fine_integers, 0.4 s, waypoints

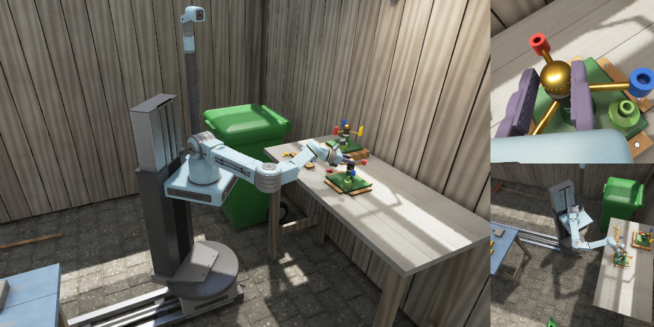R 734 155 128, 94 23 -26, 24 -97 0, 34. Base. Camera 656 -1247 832, -26 84 -48, 96 30 0
73430,15466,12844,-23660,-2824,-18146,3360,0,0,0

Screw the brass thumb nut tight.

73664,15185,12900,-23647,-2825,-18137,3360,1,0,-1
